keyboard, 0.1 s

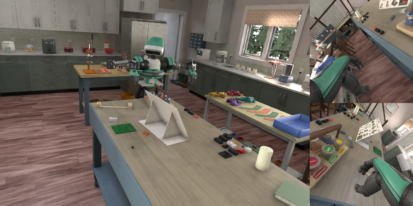R -145 576 2101, 1 100 1, 31 1 -95, 37, tips 15 21 124, 23 73 125, 6 73 125, -10 40 66, -22 39 59. L 445 577 2358, 0 100 1, -42 -1 91, 61, tips 15 -9 124, 24 -84 125, 6 -85 125, -10 -40 66, -22 -39 59. Base. Camera 770, 3 34 94, 100 -8 0

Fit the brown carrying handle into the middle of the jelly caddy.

R> a8 f3 w1 e3
